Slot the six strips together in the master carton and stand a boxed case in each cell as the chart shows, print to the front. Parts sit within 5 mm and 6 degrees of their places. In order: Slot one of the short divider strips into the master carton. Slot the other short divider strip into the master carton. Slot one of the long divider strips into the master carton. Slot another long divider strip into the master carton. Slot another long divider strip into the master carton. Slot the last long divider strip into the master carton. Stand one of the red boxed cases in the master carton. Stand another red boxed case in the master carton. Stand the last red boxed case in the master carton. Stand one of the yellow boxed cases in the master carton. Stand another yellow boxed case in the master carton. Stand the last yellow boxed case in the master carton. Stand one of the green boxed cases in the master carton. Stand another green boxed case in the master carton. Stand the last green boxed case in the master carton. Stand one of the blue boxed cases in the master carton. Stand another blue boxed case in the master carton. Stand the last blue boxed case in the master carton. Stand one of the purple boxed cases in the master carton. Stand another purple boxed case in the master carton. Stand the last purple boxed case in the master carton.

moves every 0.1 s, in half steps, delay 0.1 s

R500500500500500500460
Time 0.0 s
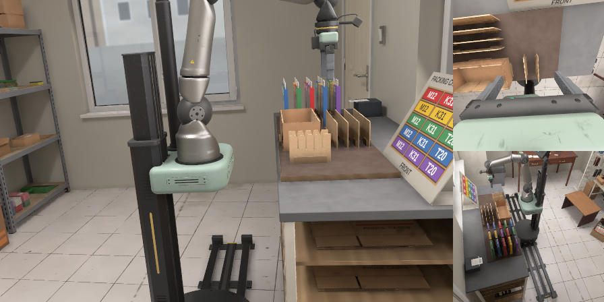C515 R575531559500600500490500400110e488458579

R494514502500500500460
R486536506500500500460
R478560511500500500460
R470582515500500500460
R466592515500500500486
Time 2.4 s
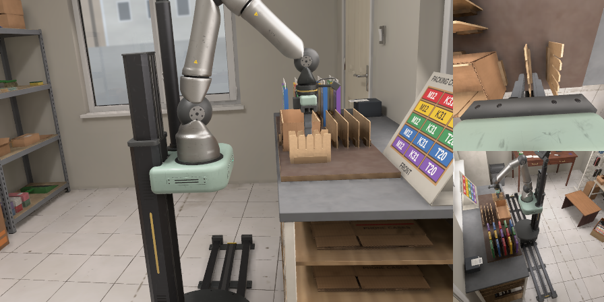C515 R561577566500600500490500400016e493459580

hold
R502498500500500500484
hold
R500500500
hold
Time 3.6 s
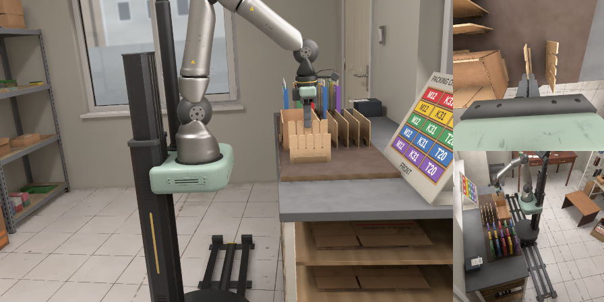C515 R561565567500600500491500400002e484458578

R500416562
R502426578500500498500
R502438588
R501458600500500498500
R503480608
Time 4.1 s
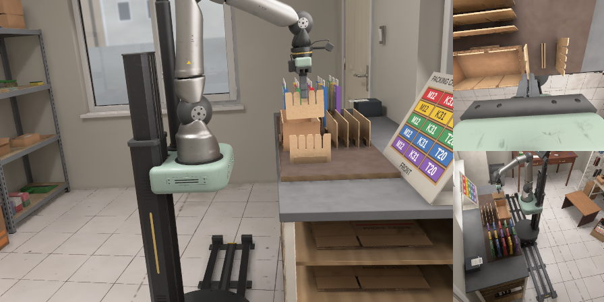C515 R561546584502600500490500400002e475457578

R503496610500498498500
R503506610
R503514610502500496500
R503518608
R501518598
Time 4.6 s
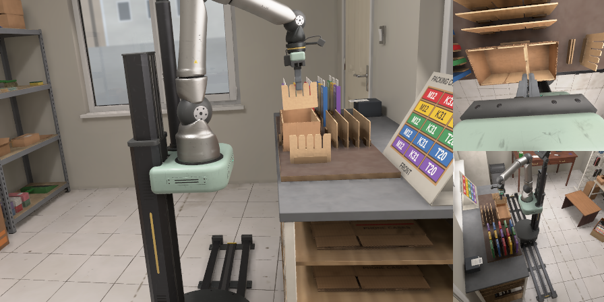C515 R562546617505600499491500400002e482458584

R502518586500500498500
R502512562
R501508538
R500504516
hold
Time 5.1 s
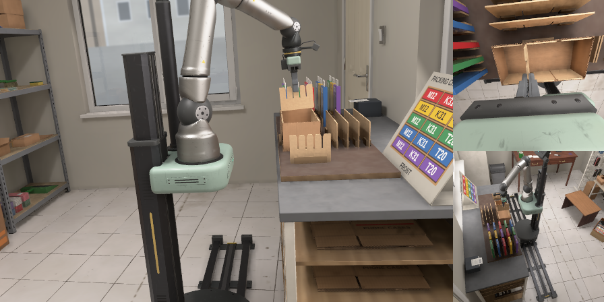C515 R563549635506600499491500400002e488459590

R500500500
hold
hold
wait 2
R502510500
R502520500
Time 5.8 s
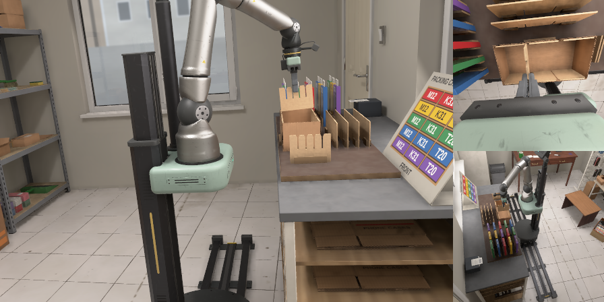C515 R563550635506600499491500400002e488459590

R500518500
R498512500
R498512500
R500516500
R502526500500500504500
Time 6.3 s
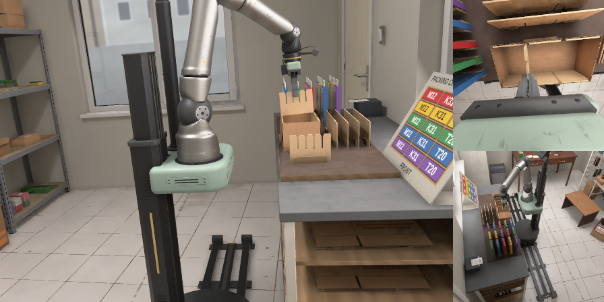C515 R562554635506600499491500400002e489459591

R504536498502500508500
R506542498502502508500
R504542498502502506500
R502542500500500504500e520508519
R500542500
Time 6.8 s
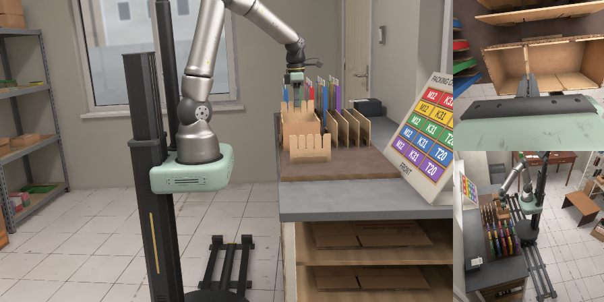C515 R564566635499600500490500401002e497462595

R500544502
R502546498
R500536500
R500524500
R500512500
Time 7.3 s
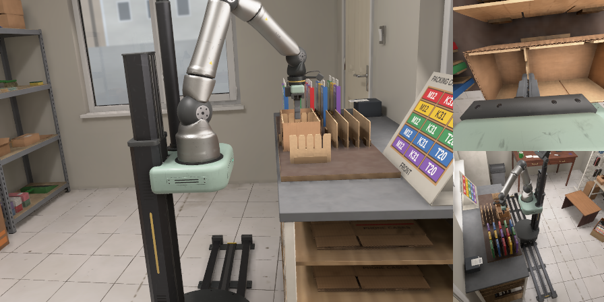C515 R564576635500600500490500400002e501464598

hold
hold
R500502498500500500514
hold
R500502500
hold
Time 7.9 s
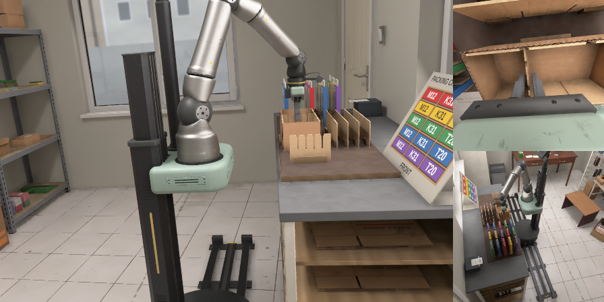C515 R564576635500600500490500400016e501464598

R500486500
R500462500
R500446496
R500444490
R499450466
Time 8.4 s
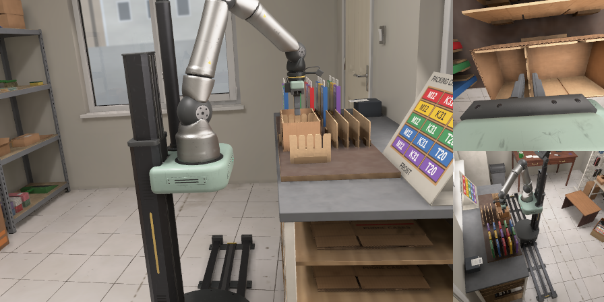C515 R564568635500600500490500400016e496462595

R496464432
R496478408
R497492398
R495502394
R495508394
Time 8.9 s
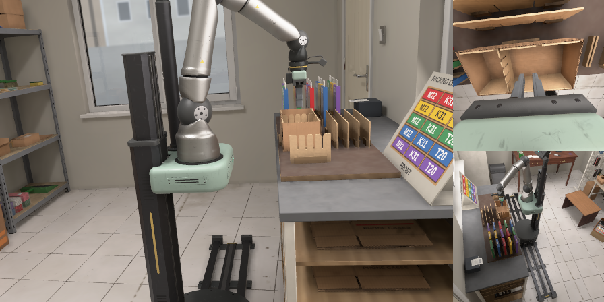C515 R563561613500600500490500400016e487458585

R497510394
R497512394
R495512394
R495512394
R495512394
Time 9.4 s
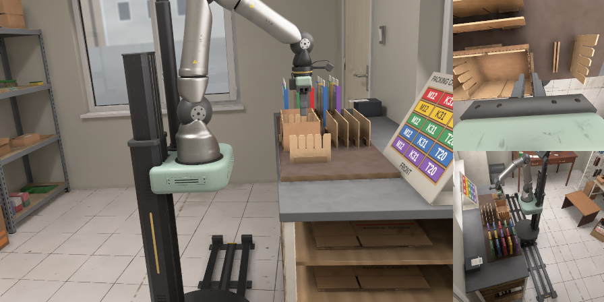C515 R561564583500600501490500400016e484458580

R497512394
R497514400
R496514410
R496510430
R497508454498498500500
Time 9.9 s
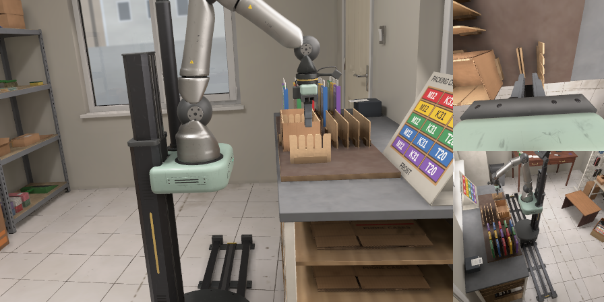C515 R560567558500600501490501400016e488458577

R501504474
R500502490
hold
hold
hold
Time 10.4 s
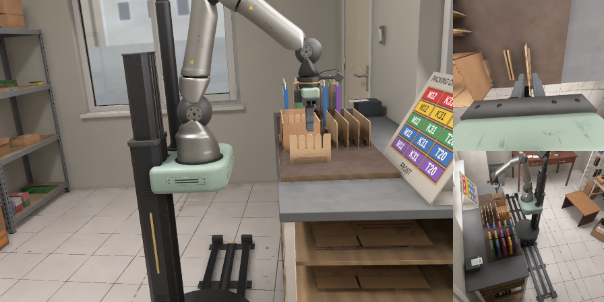C515 R560568551500600500491500400016e490459576

hold
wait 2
R500520500
R498540500
R500542500
R500532500
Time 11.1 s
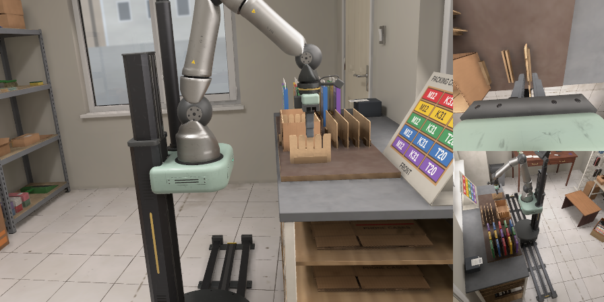C515 R560575551500600500491500400016e494460576

R500518500
hold
hold
R500500500500500500484
hold
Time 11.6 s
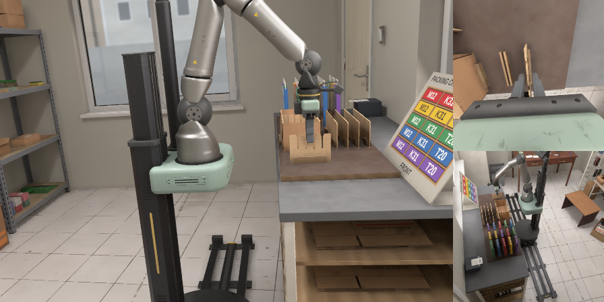C515 R560577551500600500491500400011e496460576

hold
hold
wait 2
R500476500
R500452500
R498440504
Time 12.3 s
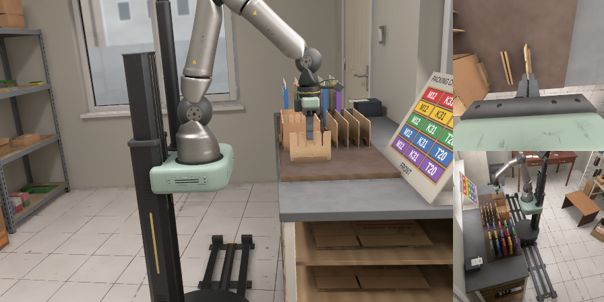C515 R560574551500600500491500400002e494460576

R500440512500500500500
R501436534500500498500
R501434556
R502438572500500498500
R502448584500500498500
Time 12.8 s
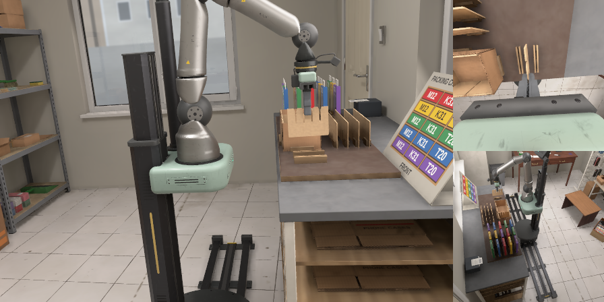C515 R560556560501600499491500400002e481457577

R502456590500500498500
R502462592
R502472594502500498500
R501482596502500496500
R501496598
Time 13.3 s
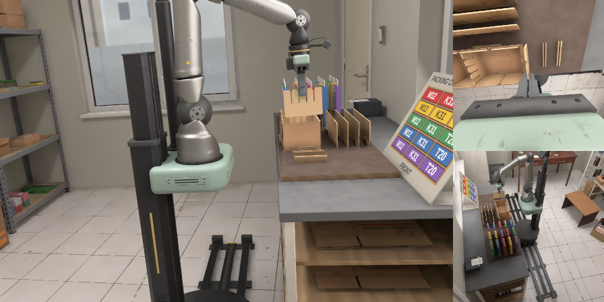C515 R560545588504600499491500400002e473457578

R501510596500500498500
R502516586500500498500
R502516572
R501514550502500498500
R501510532
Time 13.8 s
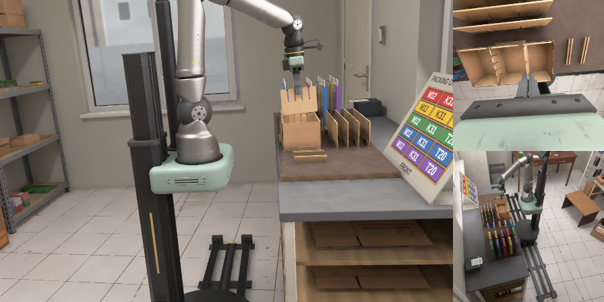C515 R561548609505600499491500400002e477457581

R500504514
hold
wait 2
R500500500
hold
hold
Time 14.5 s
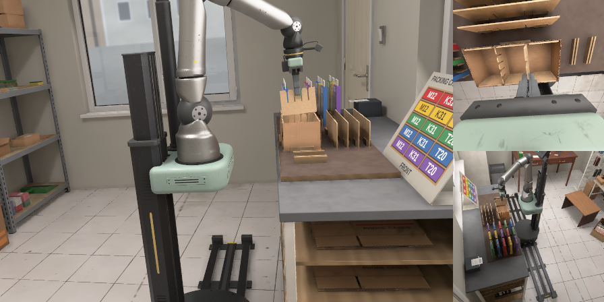C515 R561549612506600500491500400002e478457582

R502510500
R502520500
R500520500
R496514500
R496512500
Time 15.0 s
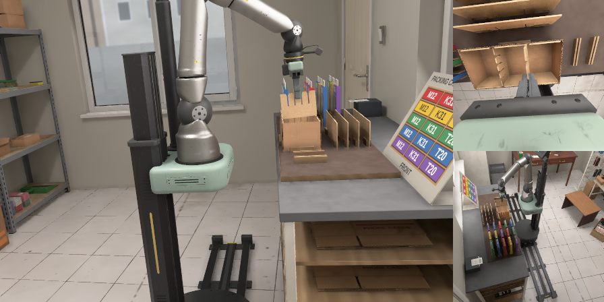C515 R560553612506600500491500400002e480457582

R500516500
R504526500500500504500
R506534500500500508500
R506540500500500508500
R504542498502502506500
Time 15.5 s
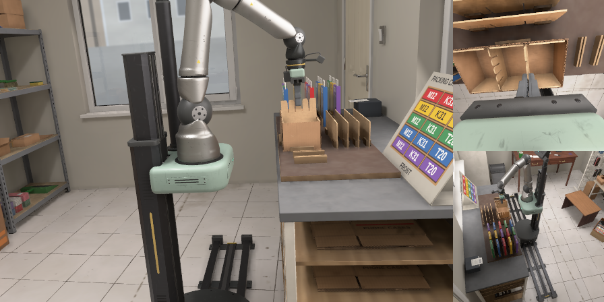C515 R561560612502600500491500400002e484458584

R502542498502502504500
R500542500500500502500
R500544502
R500546502
R500538500
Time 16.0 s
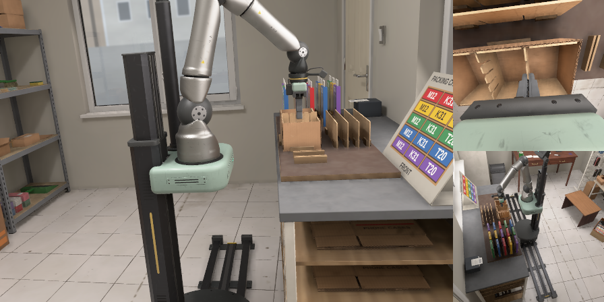C515 R562572612500600500490500400002e492459587

R500524500e510504512
R498512500
hold
hold
R500504500500500500514
hold
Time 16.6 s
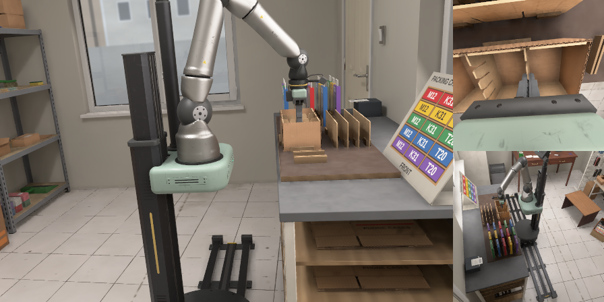C515 R561576612500600500490500400002e495460589

hold
R500498498
R500494498
R500476500
R500456500500502500500
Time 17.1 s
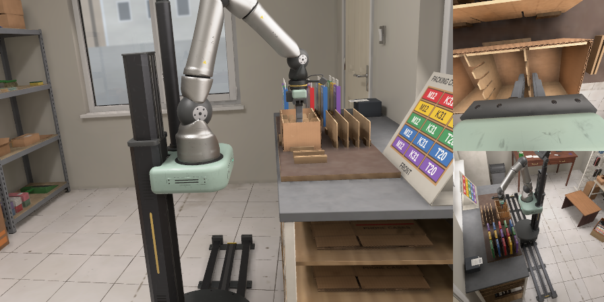C515 R561576612499600500490500400016e494460588

R502450500500508500500
R506456502500516500500
R510466508500526500500
R518474512500532500500
R524482515500534500500
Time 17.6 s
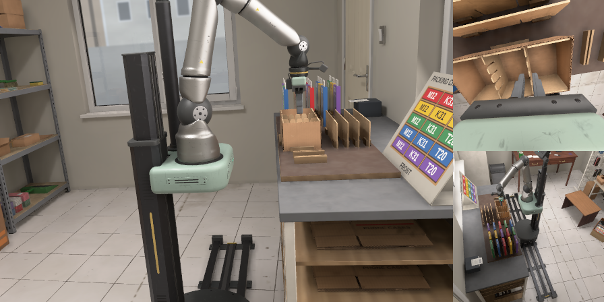C515 R563564613500600500475500403016e490459587

R526490517500536500500
R526494519500536500500
R528498519500534500500
R528500519500534500500
R530502519500536500500
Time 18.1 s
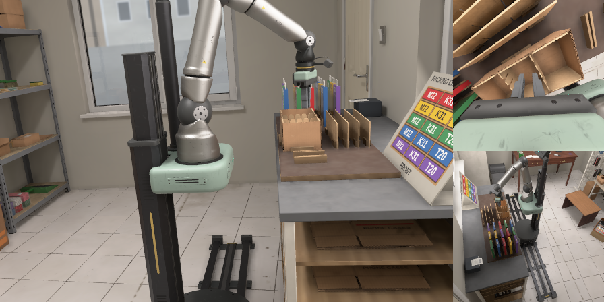C515 R570562618500600500444500417016e496461590

R530502519500536500500
R528502519500536500500
R528504519500536500500
R528504519500536498500
R528506519500534498500
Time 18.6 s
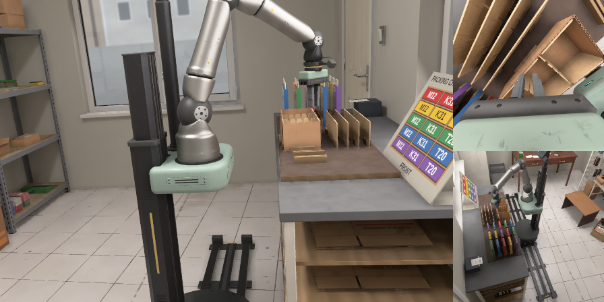C515 R578562623499600500419499442016e503464595

R528506519500534500500
R528508519500536500500
R528510519500536500500
R526510519500536500500
R526512519500534500500
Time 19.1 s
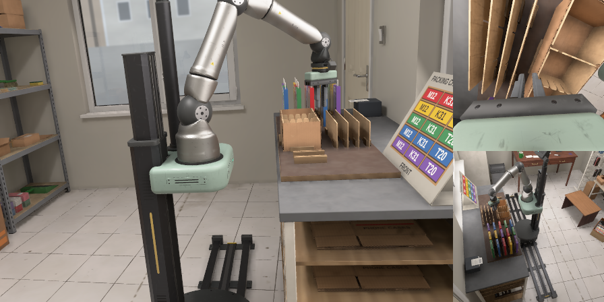C515 R586564628499600500404499473016e510468601

R526512519500534498500
R526514519500536498500
R524514519500532500500
R518510514500526500500
R510506506
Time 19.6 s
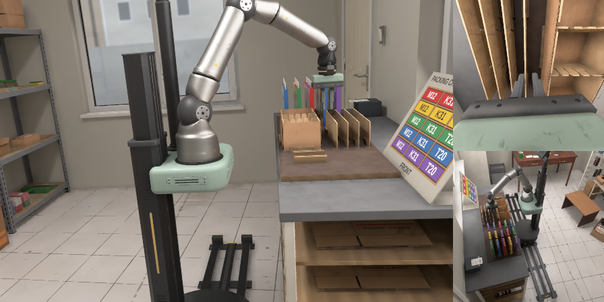C515 R593568633499600500400499505016e515473606

R502502502502504498500
hold
R500498500500500500500
hold
hold
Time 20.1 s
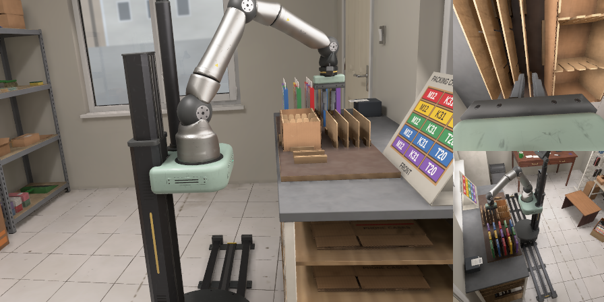C515 R594568634500600500400500509016e516473606

hold
R499510478
R497520456
R495526446
R495530448
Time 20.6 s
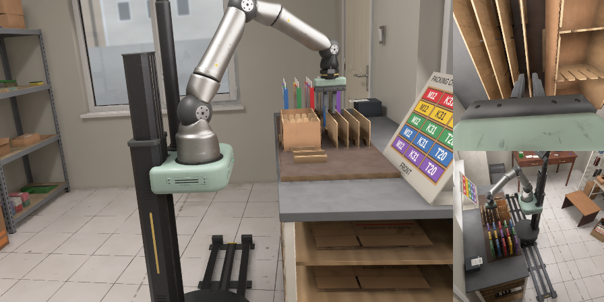C515 R593571627500600500400500509016e516472605

R497528464
R498524484
R498516496
hold
hold
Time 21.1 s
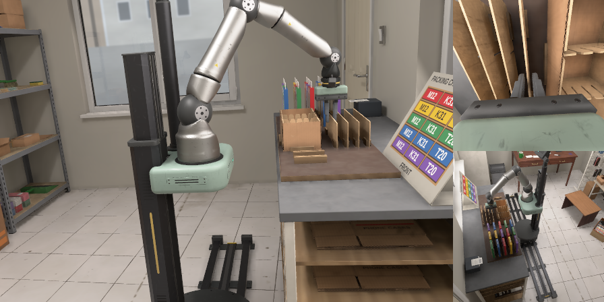C515 R592577621500600500400500509016e517472603

R502498500500500500484
hold
R500500500
hold
hold
hold
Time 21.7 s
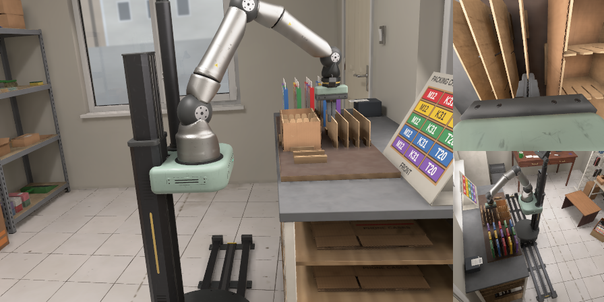C515 R593577621500600500400500509002e517472603

R500476500
R498446500
R490420502498500500500
R480406501
R464404503498500500500
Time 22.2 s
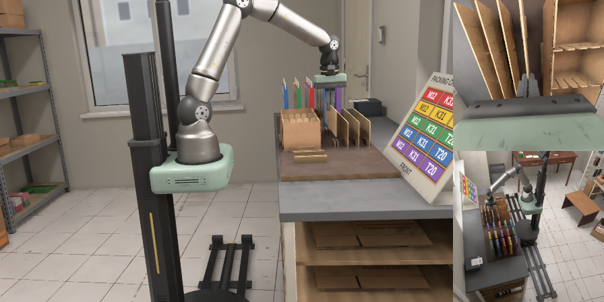C515 R590561621500600499400500509002e509467600

R446416505496500502500
R434446508
R432476506
R444496505498500500500
R464504503
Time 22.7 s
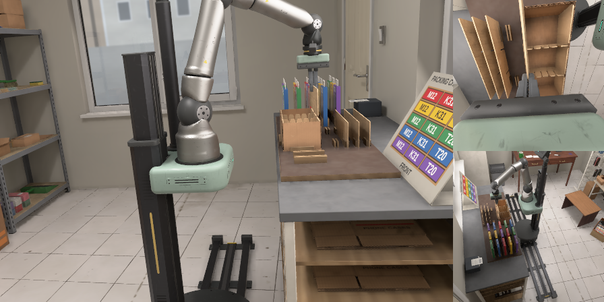C515 R574548622500600497400501509002e494461593

R484504502
hold
hold
hold
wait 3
R500512500
